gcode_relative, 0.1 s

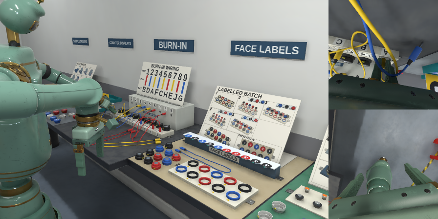R 283 -370 157, -1 1 -100, -54 -84 0, 110. L 515 536 42, 68 25 -69, -35 94 0, 11. Base. Camera 228 -1131 528, 34 90 -28, 93 -36 -1

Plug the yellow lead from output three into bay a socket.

T2 G91 G1 X0.2 Y0.0 Z-0.5 A0.0 B0.0 C0.0 S0.0
